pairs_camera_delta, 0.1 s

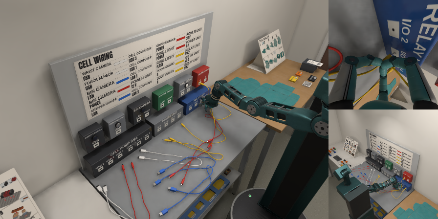R 289 -39 1605, -19 16 97, 15 -97 19, 1, tips 0 -11 138, 3 2 133, -10 6 139. Base. Camera 976, 1 -79 -61

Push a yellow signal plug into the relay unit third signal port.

position x=-12 y=-9 z=+1 rotation rx=+1.2 ry=-1.1 rz=+0.5 grip=-1 thumb thumb_x=+0 thumb_y=+15 thumb_z=-11 index index_x=-11 index_y=-6 index_z=-10 middle middle_x=+21 middle_y=-12 middle_z=-18 | base forward=+0 left=+0 turn_left=+0.0
